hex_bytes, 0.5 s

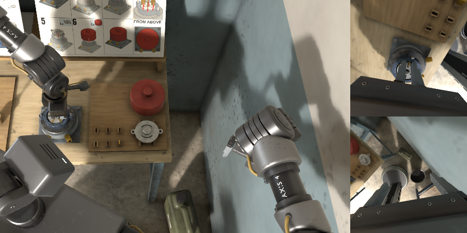R 276 869 291, 0 100 0, 89 0 -45, 110. L -252 1125 531, 0 100 0, 14 0 -99, 14. Camera 1210, 9 90 43, 99 -10 0

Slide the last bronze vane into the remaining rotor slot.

8008008008008008000008E48896DC7F9800591D90
